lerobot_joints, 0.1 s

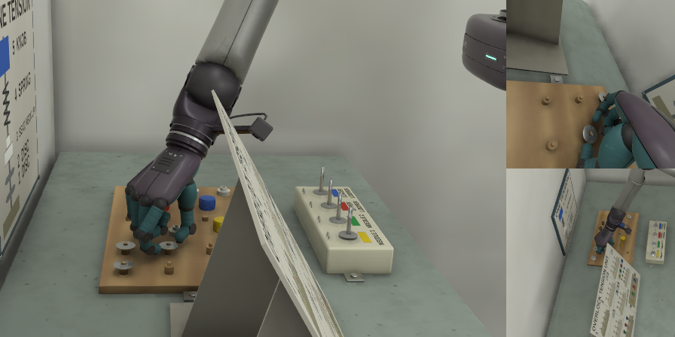R joints 0 72 5 86 -88 -25 38, 577 134 5, 0 0 -100, 57 82 0, 21, tips 17 22 107, 17 72 108, 7 44 74, -10 40 66, -22 39 60. Torso joints 842. Base. Camera 511 1062 423, -4 -95 -30, -100 3 5
{"j1.pos": 0.2, "j2.pos": 71.6, "j3.pos": 5.3, "j4.pos": 86.4, "j5.pos": -87.5, "j6.pos": -24.6, "j7.pos": 37.7, "grip.pos": 22, "thumb_x.pos": 16.7, "thumb_y.pos": 21.8, "thumb_z.pos": 106.6, "index_x.pos": 16.6, "index_y.pos": 72.0, "index_z.pos": 107.9, "middle_x.pos": 6.5, "middle_y.pos": 43.5, "middle_z.pos": 73.7, "ring_x.pos": -9.7, "ring_y.pos": 40.4, "ring_z.pos": 66.0, "little_x.pos": -21.5, "little_y.pos": 38.8, "little_z.pos": 59.7, "t1.pos": 841.9, "forward.pos": 0.0, "left.pos": 0.0, "turn_left.pos": 0.0}

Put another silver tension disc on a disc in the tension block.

{"j1.pos": 0.2, "j2.pos": 71.6, "j3.pos": 5.3, "j4.pos": 86.4, "j5.pos": -87.6, "j6.pos": -24.6, "j7.pos": 37.7, "grip.pos": 16, "thumb_x.pos": 17.7, "thumb_y.pos": 26.8, "thumb_z.pos": 106.6, "index_x.pos": 17.6, "index_y.pos": 67.0, "index_z.pos": 108.0, "middle_x.pos": 6.5, "middle_y.pos": 43.5, "middle_z.pos": 73.8, "ring_x.pos": -9.7, "ring_y.pos": 40.6, "ring_z.pos": 66.5, "little_x.pos": -21.4, "little_y.pos": 38.8, "little_z.pos": 59.8, "t1.pos": 841.9, "forward.pos": 0.0, "left.pos": -0.1, "turn_left.pos": 0.0}
